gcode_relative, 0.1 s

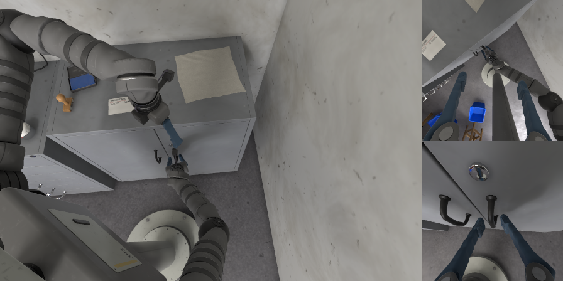R 443 191 529, 39 51 -77, 80 -60 0, 40. L 399 117 1060, 0 0 -100, -6 -100 0, 124. Camera 240 -189 1707, 31 23 -92, 58 -81 0

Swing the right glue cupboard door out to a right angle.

T1 G91 G1 X0.0 Y0.0 Z0.0 A0.0 B0.0 C0.0 S0.0
